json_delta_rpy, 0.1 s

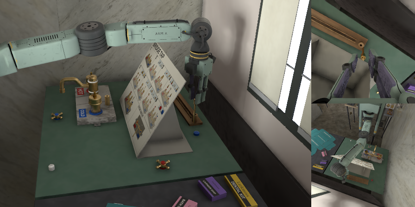R 934 -36 883, 0 0 -100, 50 -86 0, 27. Base. Camera 503 -1125 1456, 22 86 -46, 97 -24 2

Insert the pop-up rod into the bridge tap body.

{"arm": {"position": {"x": 0.6, "y": 0.7, "z": -5.2}, "rotation": {"roll": 0.0, "pitch": 0.1, "yaw": 0.4}}}
